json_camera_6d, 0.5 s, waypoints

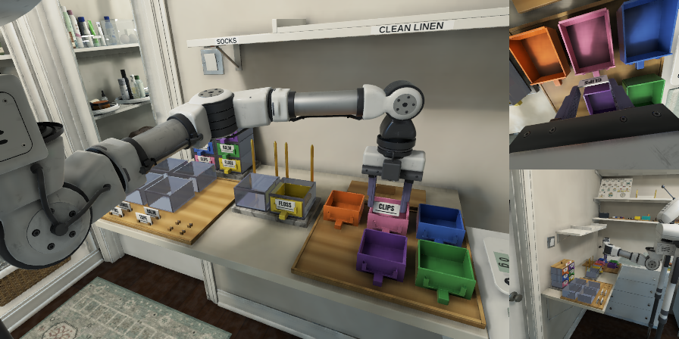R 288 73 647, 7 91 42, 89 13 -43, 53. Base. Camera 456, -8 -91 -42
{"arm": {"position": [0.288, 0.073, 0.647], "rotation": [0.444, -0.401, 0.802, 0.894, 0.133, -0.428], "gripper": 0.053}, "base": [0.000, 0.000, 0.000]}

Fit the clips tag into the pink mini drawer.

{"arm": {"position": [0.294, 0.083, 0.654], "rotation": [0.443, -0.409, 0.798, 0.893, 0.122, -0.433], "gripper": 0.049}, "base": [0.000, 0.000, 0.000]}
